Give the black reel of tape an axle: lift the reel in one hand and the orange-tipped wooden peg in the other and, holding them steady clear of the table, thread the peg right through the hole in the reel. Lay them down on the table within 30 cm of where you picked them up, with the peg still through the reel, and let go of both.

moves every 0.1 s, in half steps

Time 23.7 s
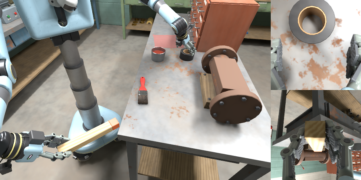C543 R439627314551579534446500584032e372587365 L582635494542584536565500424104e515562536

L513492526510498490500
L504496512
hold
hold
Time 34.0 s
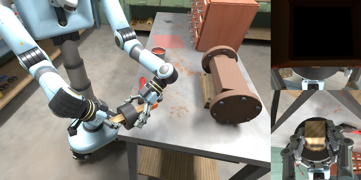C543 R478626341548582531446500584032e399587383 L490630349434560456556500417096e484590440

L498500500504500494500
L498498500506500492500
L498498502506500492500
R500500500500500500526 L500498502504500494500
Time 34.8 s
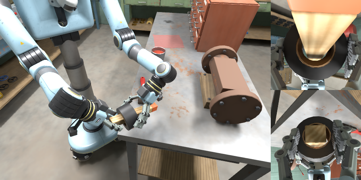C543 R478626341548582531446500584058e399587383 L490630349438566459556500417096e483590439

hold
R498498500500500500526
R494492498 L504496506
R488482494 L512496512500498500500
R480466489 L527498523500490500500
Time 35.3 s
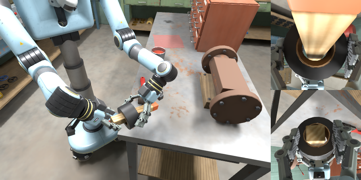C543 R476624340548582531446500584058e398587383 L492630350438566458557500418096e483590440

R473452483 L539500535500480500500
R469444481 L550500550500466500500
R469446483 L556498562500452500500
R476458487 L560500572502442500500
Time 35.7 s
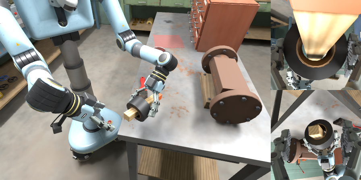C543 R470613336548582530447500585084e396586380 L503631361453567443578500437096e484599455

R484472493 L560500574502436500500
L561500576502434500500
L561500576500432500500
L563502576500432500500
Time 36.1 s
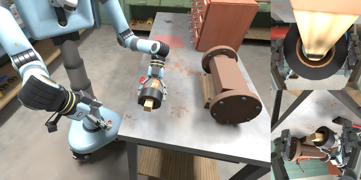C543 R469611335548582531446500584084e395586378 L516631377485568428598501481096e482608480

R498498500 L563500578502432500500
L563500578502432500500
L561500578502432500500
L563502580502432500500
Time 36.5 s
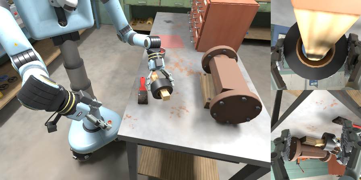C543 R469611335548582531446500584084e395586378 L528631393520569431596501529096e480609499

L563500582502432500500
L563502582502432500500
L563502582502430500500
L563502582504430500500
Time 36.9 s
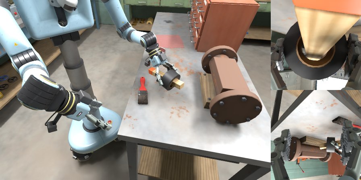C543 R469611335548582531446500584084e395586378 L541632410550570449571501571096e479607509

L563500584504430502500
L563502586502430502500
L561502586502430500500
L557504582504432500500
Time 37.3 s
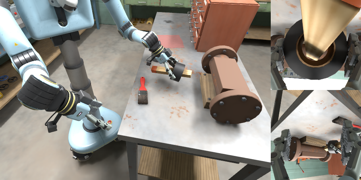C543 R469611335548582531446500584084e395586378 L553633428566572479529501596096e481606510

L553506578502436500500
L544514565502448498500
L532522549502462494500
L517532527502476490500
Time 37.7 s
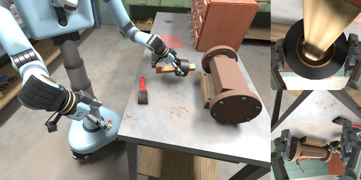C543 R469611335548582531446500584084e395586378 L562636439571570502496501600096e483606507

L506536514502488486500
L502532504503496484500
L500524502503500484500
L500516500502500488500
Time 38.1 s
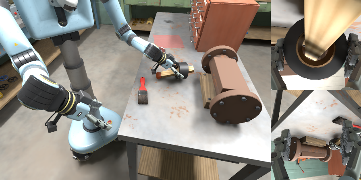C543 R469611335548582531446500584084e395586378 L562643440579562505493500600096e477609505

L498508500502500492500
L498502500
hold
hold
L500500500
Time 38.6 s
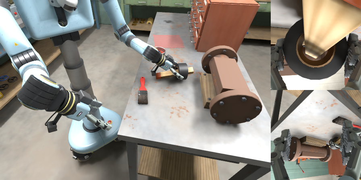C543 R469611335548582531446500584084e395586378 L562644440580560506493500600096e475609504

L500504500500500498500
L498508500
L498510500
L498510500
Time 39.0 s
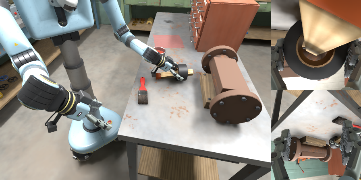C543 R469611335548582531446500584084e395586378 L563646440580559506493500600096e474610504

L498510500
L498498500
hold
hold
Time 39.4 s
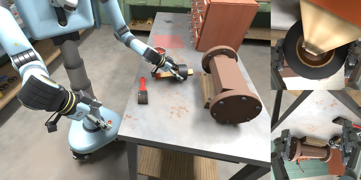C543 R469611335548582531446500584084e395586378 L562646440580560505493500600096e474610504

hold
hold
hold
L500498502500500500510
hold
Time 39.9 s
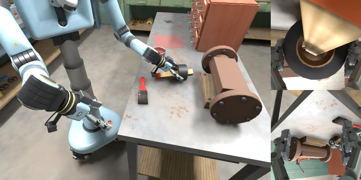C543 R469611335548582531446500584084e395586378 L562645440580559505493500600097e474610504

hold
hold
L498498500
L494492500
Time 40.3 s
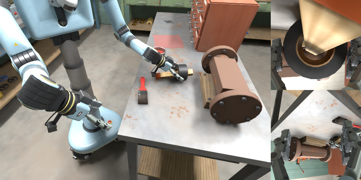C543 R469611335548582531446500584084e395586378 L562645440580559505493500600104e474610504

L490482500
L482468499
L476450499
L468430499
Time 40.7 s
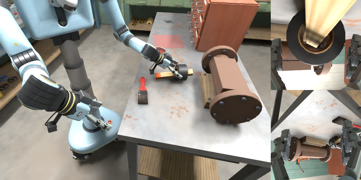C543 R469611335548582531446500584084e395586378 L559639440580559505493500600104e473610505

L464420499
L464418497
L470428497
L480448499
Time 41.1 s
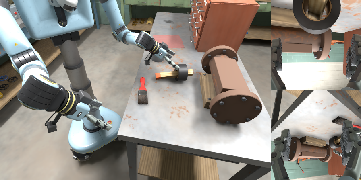C543 R469611335548582531446500584084e395586378 L552623440580560505493500600104e472610505

L488470500
hold
hold
L500498500
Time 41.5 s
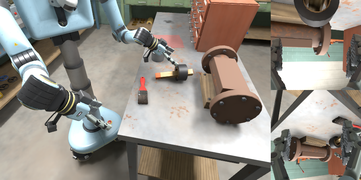C543 R469611335548582531446500584084e395586378 L550619440580560505493500600104e471610504

hold
hold
L500500500
hold
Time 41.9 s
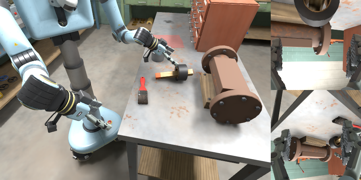C543 R469611335548582531446500584084e395586378 L550619440580559505493500600104e471610504

hold
hold
hold
hold
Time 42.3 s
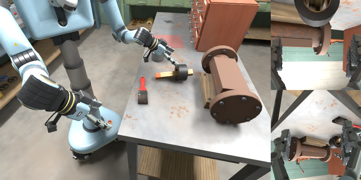C543 R469611335548582531446500584084e395586378 L550619439580559505493500600104e471610504

done
